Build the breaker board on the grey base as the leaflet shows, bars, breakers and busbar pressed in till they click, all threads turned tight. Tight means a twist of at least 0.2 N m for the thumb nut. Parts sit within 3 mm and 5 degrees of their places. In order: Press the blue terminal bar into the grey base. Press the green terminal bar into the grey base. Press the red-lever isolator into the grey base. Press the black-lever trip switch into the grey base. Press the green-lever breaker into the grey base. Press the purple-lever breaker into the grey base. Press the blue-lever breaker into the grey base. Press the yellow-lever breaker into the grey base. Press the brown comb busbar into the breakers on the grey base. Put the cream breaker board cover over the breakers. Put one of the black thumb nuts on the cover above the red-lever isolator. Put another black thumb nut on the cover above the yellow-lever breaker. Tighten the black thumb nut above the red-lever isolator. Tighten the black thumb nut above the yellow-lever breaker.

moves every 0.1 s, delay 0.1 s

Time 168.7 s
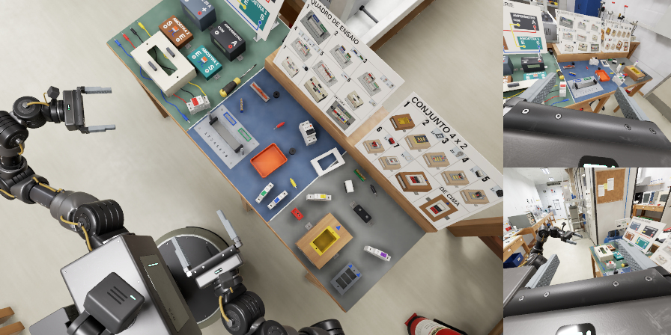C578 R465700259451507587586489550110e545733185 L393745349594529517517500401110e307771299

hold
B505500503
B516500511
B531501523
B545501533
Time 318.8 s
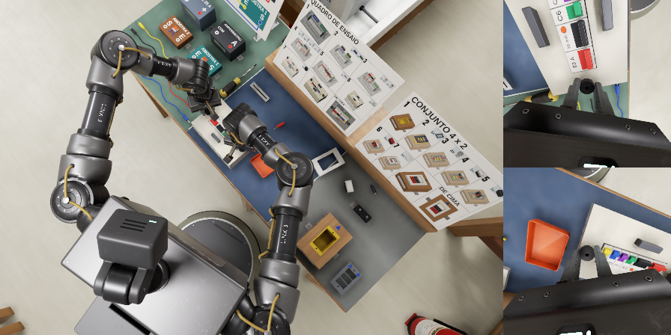C578 R489810334500600501404500529025e526721291 L457809371500600499403500474026e410699367

L498500502501499500500
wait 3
L499500501
R500499499499500501510 L499500501501499501510
R500499499499500501506 L499500501501499501506
hold
R500499500500499500500
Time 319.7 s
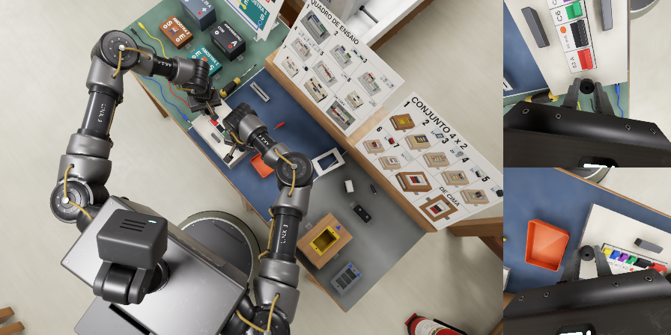C578 R489810334500600500404500529029e526721291 L457809371500600499403500474031e410699367

hold
R500500500
R500500500500499500500 L500499500500499500500
R500497500500492500500 L500497500500492500500
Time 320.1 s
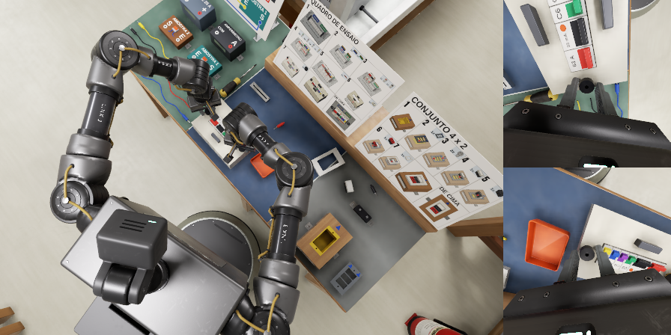C578 R489810334500600500404500528031e526721291 L457809371500600500404500474032e410699367

R500495500500483500500 L501495500500482500500
R500496500500466500500e501487501 L501496500500466500500
R500498499500451500500e500484502 L500498499500451500500
R500499499500443500500 L499500500500442500500
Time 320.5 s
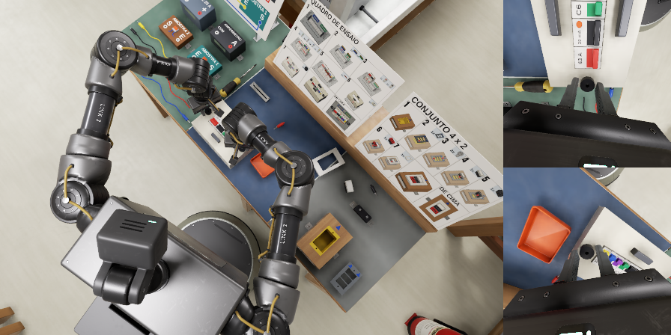C578 R489808334500600500401500486031e526716292 L457808371500600500423500436032e408701367

R500499500500442500500 L499500500500441500500
R500500500500441500500 L500500500500440500500
R500500500500441500500e493483504 L500500500500440500500
R500500499500441500500 L500500500500440500500
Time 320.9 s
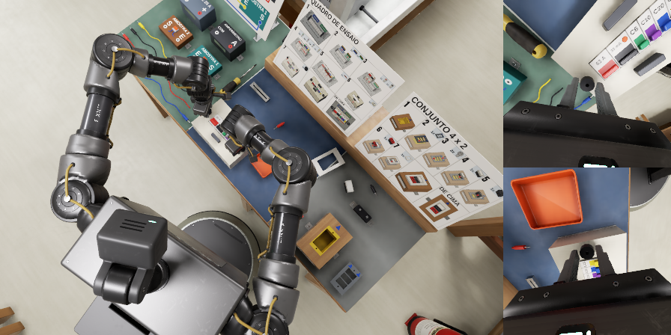C578 R489808334500600500441500419031e524711293 L457808371500600499494499400032e405706368

R500499500500441500500e495489502 L501500500501441500500
R500500499500442500500e499496500 L500500499501441500500
R500500500501441500500e500498501 L500500499500440500500
R500500500501441500500e501499500 L500500500500440500500
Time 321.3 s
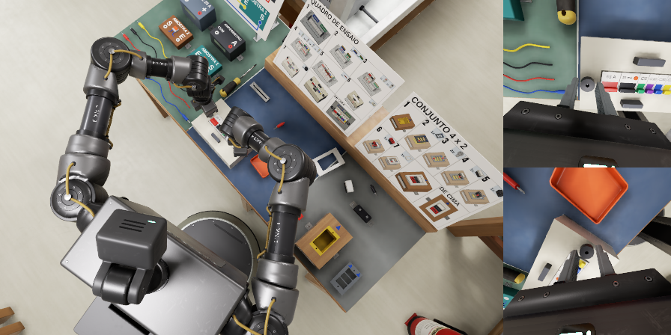C578 R489808334500600500517500401031e523707293 L457808371500600500568500427032e403710368

R500500500500441500500e501502499 L501500500500441500500
R500500500500442500500e500502501 L500500499500441500500
R500500500500441500500e499499500 L500499500500440500500
R500500500500441500500e498497500 L500500500500440500500
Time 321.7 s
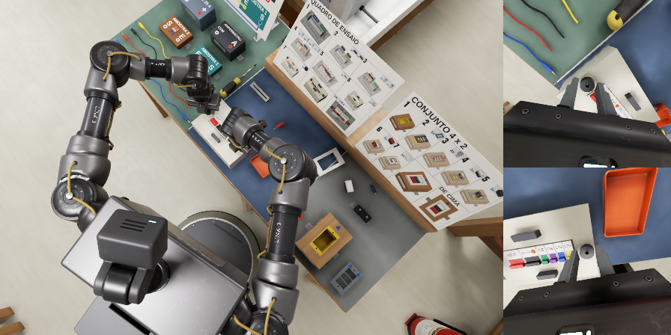C578 R489808334499600500583500444031e523707293 L457808371500600500600500500032e401714367

R500500499500441500500e500500500 L500500500500441500500e502501500
R500500499500442500500e501501499 L500501499500441500500
R500499500501441500500e501499500 L501499500500440500500e501500500
R501500500501441500500e500500500 L500500499499441500500e502499501
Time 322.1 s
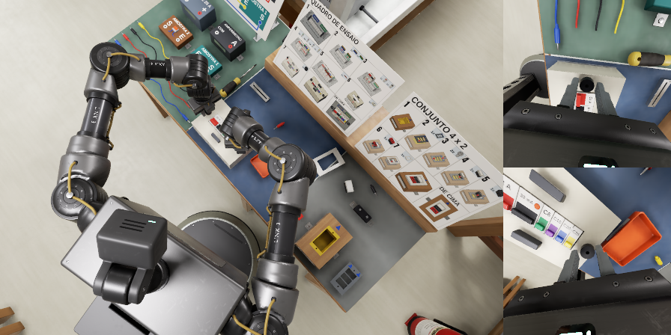C578 R489808334500600500599500511031e523707293 L457808371500600500576499565032e401715367

R500500500500441500500e500500499 L500499500500441500500
R500500499500441500500e500501500 L500500500500440500500e500501500
R500499500500441500500e500500500 L500500500500440500500e501498500
R500499500500441500500e500501500 L500499500500440500500
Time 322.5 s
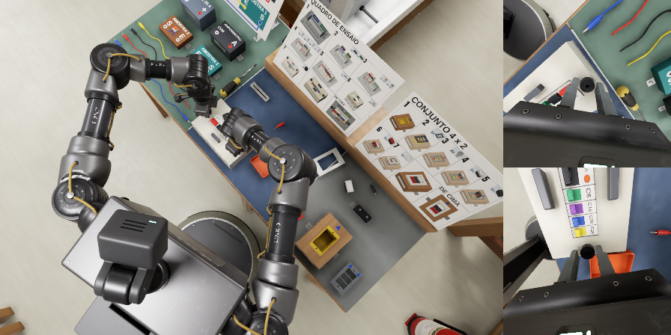C578 R489808334500600500553500585031e523707293 L457808371500600500495500600032e401715367

R500501499500441500500e500502500 L500500499500440500500e501500500
R500500500500442500500e499498500 L500500500500441500500e501498500
R500500500501443500500 L500500500500443500500
R500502500500456500500 L500503500499455500500
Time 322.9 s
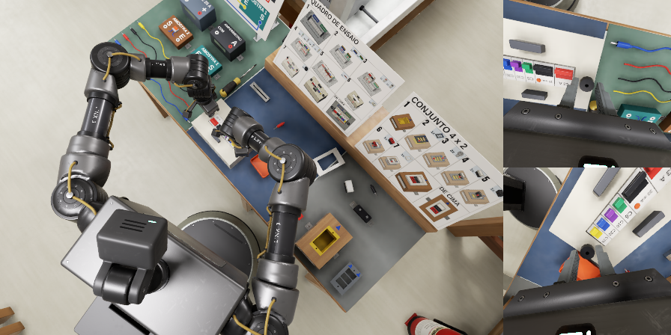C578 R489808334500600500476500597031e523706293 L457808371500600500424500566032e402715367

R500504500500470500500e497499500 L500504500500470500500
R500504500500486500500 L500503500500485500500
R500502499500495500500
R501500500 L500501499
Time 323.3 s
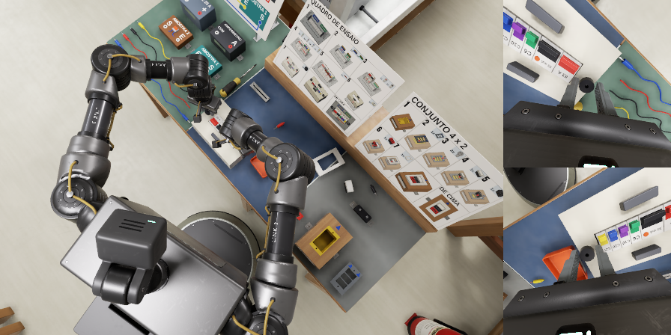C578 R489810334500600500450500587031e522706294 L457809371500600500409500541032e401717367

R500499500500500500482 L500500499500501500482
hold
R500500500
hold
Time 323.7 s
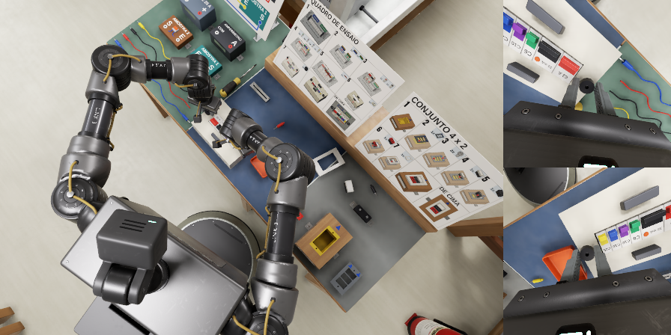C578 R489809334500600500450500587025e522706294 L457809371500600500409500542026e401717367

hold
hold
R500500500500503500500 L500500500500502500500
R500500500500517500500 L500500500500516500500
R500500500500533500500 L500500500500533500500
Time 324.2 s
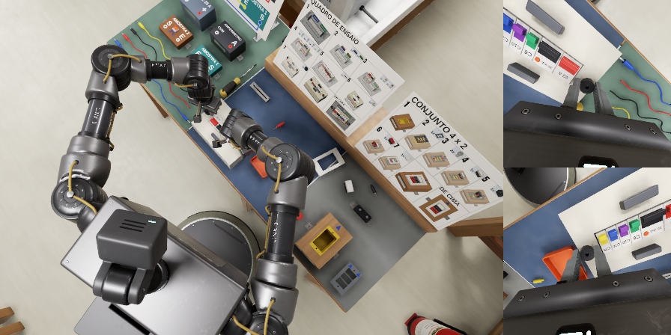C578 R489809334500600500453500588025e522706294 L457809371500600500410500544025e401717367

R500501500500547500500 L500500500500547500500
R500501499500554500500 L500500500500554500500e502489501
R500501499500557500500 L500500500500557500500
R500501499500558500500 L500501500500559500500
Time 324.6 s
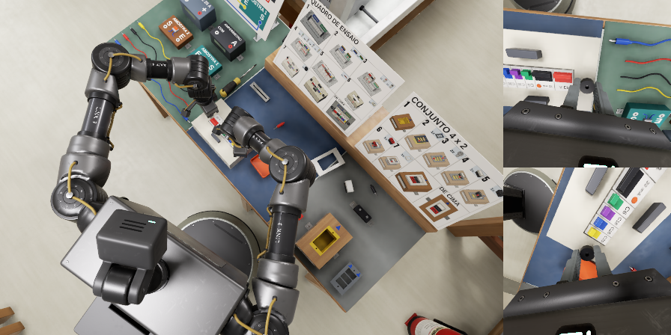C578 R489809334500600500525500597025e524712293 L457809371500600500464500593025e403714367

R500501499500558500500 L500501500500559500500e505490501
R500501499500558500500 L500501500500558500500
R500501499500558500500 L500501500500557500500
R500501499500558501500e501508498 L500501500500558500500e503489501
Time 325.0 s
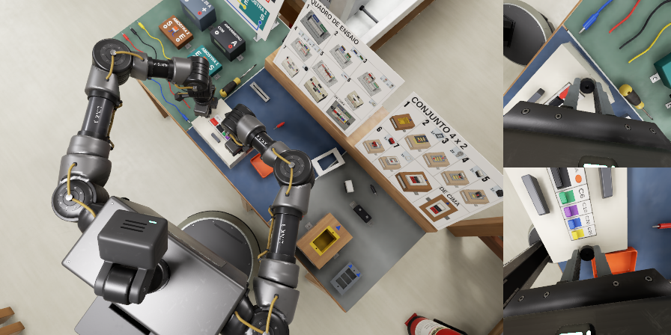C578 R489809334500600500581500558025e526717292 L457809371500600500532500595025e404711368

R500501499500558501500e500501500 L500501500500558500500
R500501499500557500500e499500500 L500501500500558500500
R500501499499557501500e501499500 L500501500500557500500
R500501499499558501500 L500501500500558500500
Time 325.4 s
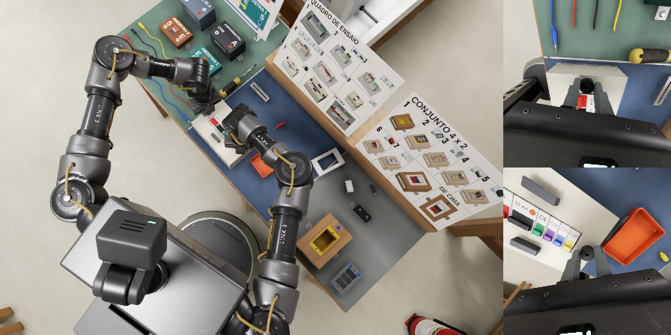C578 R489810334500600500596500473025e526719291 L457810371500600500594500534025e407706368

R500501499500558500500e500501500 L500501500500558500500
R500501499500558500500e500500500 L500501500500558500500e503495500
R500501499500557500500e500499500 L500501500500558500500
R499501499500558501500e501500500 L500501500500558500500e498501500
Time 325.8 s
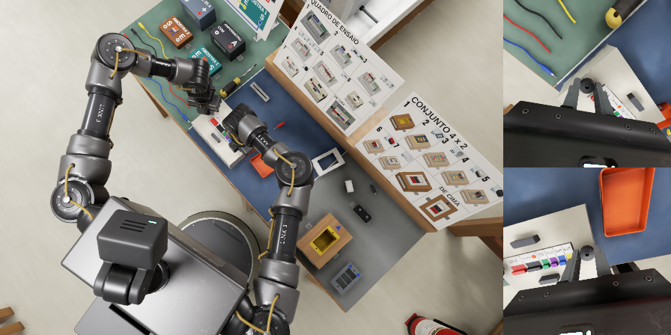C578 R489810334500600500548500413025e526719291 L457810371500600500590500457025e408703367

R499501499500558501500e501499500 L500501500500558500500
R499501499500558501500e500502500 L500501500500557500500e498502500
R499501499500557501500e501500500 L500501500500557500500
R499501499500558501500 L500501500500558500500e499502501
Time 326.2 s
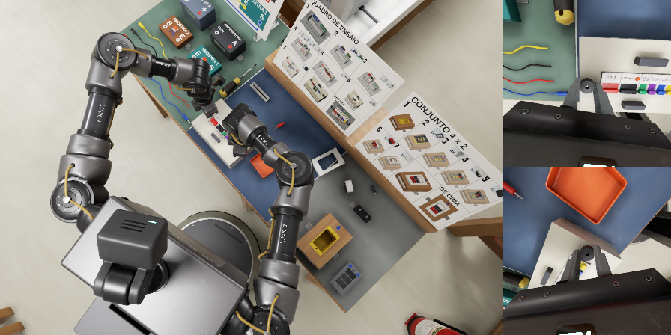C578 R489810334500600500481500402025e526719291 L457810371500600500542500409025e408703367

R499501499499558501500e500501500 L500500500500558500500e499502500
R500501499499559501500e500500500 L500500500500558500500
R500501499500557500500e500500500 L500500500500558500500e500501500
R500501500500558500500e499501500 L500500500500559500500
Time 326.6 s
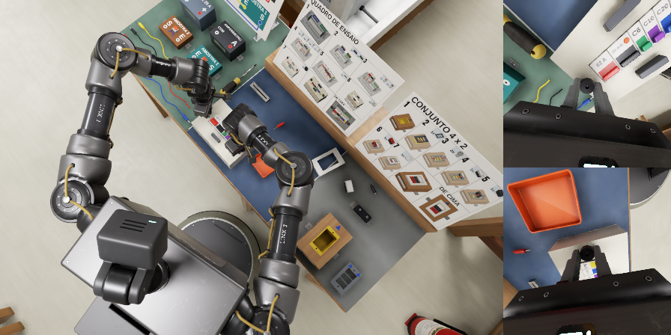C578 R489810334500600500411500453025e526719291 L457810371500600500455500411025e408702367

R500501500500558501500 L500500500500558500500e497504501
R500500500500557501500 L500500500500557500500
R500500500500548501500e502509498 L500500500500548500500
R500500500500537501500 L500500500500537500500
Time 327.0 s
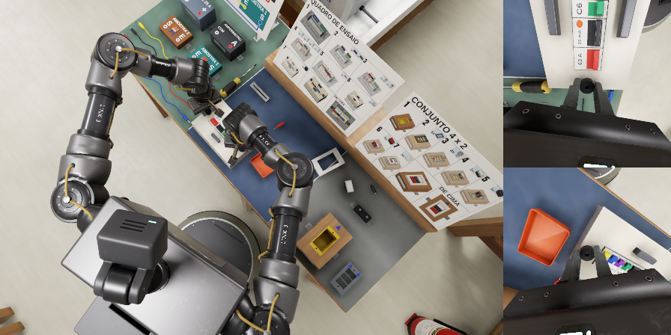C578 R489810334500600500402500519025e526721291 L457810371500600500409500458025e408703367

R500500500500522501500 L500500500500521500500
hold
hold
L500500500500500500500
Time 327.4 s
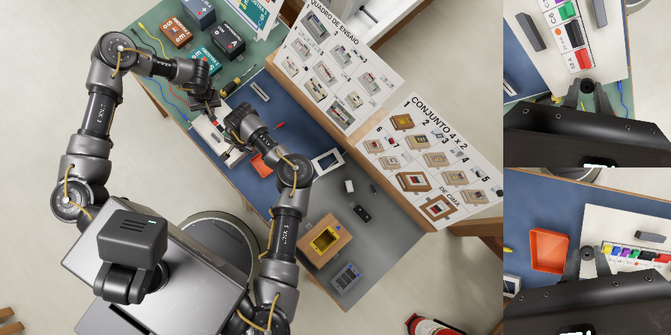C578 R489810334500600500410500544025e526723291 L457810371500600500401500483025e409701367

hold
R500500500500500500510 L500500500500500500510
R500500500500500500506 L500500500500500500506
hold
hold
